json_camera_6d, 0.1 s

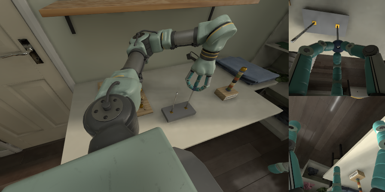R 407 189 266, 0 70 72, -38 -66 64, 142, tips 0 -82 147, 71 41 147, -71 41 147. L 246 -46 533, 1 70 72, 56 -60 57, 17, tips 0 18 146, 13 -7 145, -15 -8 146. Base. Head 67 46. Camera 551, 0 -70 -72
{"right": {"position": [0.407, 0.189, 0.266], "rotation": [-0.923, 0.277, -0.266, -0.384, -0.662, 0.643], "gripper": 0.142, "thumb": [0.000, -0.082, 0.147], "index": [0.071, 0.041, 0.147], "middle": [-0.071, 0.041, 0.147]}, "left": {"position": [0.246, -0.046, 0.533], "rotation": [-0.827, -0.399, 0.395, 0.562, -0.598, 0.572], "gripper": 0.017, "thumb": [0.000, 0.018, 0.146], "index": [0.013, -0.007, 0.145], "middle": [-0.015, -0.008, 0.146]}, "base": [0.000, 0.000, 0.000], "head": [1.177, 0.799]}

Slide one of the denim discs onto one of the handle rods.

{"right": {"position": [0.408, 0.189, 0.266], "rotation": [-0.923, 0.277, -0.266, -0.384, -0.662, 0.643], "gripper": 0.142, "thumb": [0.000, -0.082, 0.147], "index": [0.071, 0.041, 0.147], "middle": [-0.071, 0.041, 0.147]}, "left": {"position": [0.246, -0.037, 0.542], "rotation": [-0.827, -0.400, 0.395, 0.562, -0.597, 0.572], "gripper": 0.002, "thumb": [0.000, 0.010, 0.142], "index": [0.003, -0.002, 0.140], "middle": [-0.004, -0.002, 0.140]}, "base": [0.000, 0.000, 0.000], "head": [1.175, 0.799]}
